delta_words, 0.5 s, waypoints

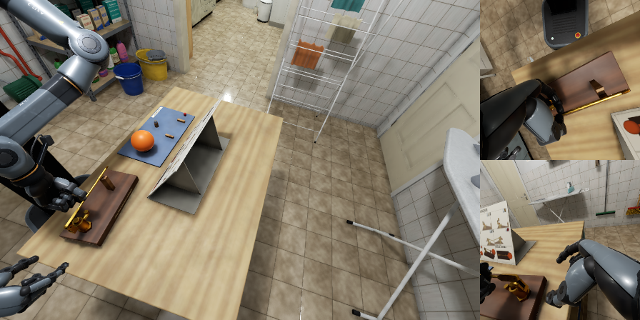R -405 618 99, 14 64 75, 96 9 -25, 40, tips 17 7 124, 27 85 125, 6 44 75, -13 40 67. L -389 609 276, 81 58 -7, 58 -80 12, 0, tips 17 -37 108, 24 -52 109, 6 -45 64, -14 -43 56. Base. Camera 1510, 10 78 62, 99 -13 0

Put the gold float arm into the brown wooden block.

R right 0 open 1t500500500i500500500m500500500r500500499 L right 1 down 3 tipnear 3 cw 1 tipright 21 open 1t501496499i499505497m500500500r500500500 B500500500
